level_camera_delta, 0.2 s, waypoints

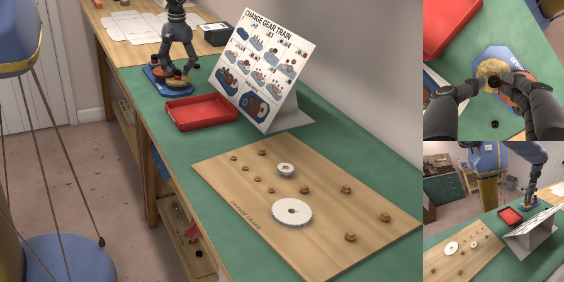R -114 631 1457, -1 100 1, -92 -1 38, 32, tips 0 -28 176, 15 26 178, -15 27 178. Base. Camera 1571, 0 54 84, 100 -1 0

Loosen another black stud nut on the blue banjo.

R500500499499548501501t500499500i500500500m500500500 B500500500
